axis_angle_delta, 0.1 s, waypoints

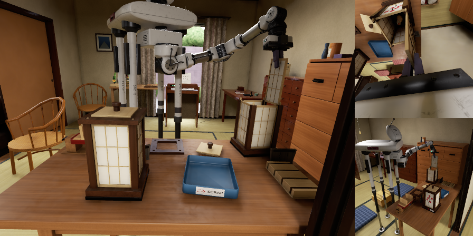R 702 307 397, 31 -14 -94, 40 92 -1, 5. Base. Camera 1209 -497 386, -83 49 -27, 50 86 3

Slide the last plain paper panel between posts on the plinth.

position: -0.1 0.1 -1.6; gripper: 0.3
base: 0.0 0.0 0.0
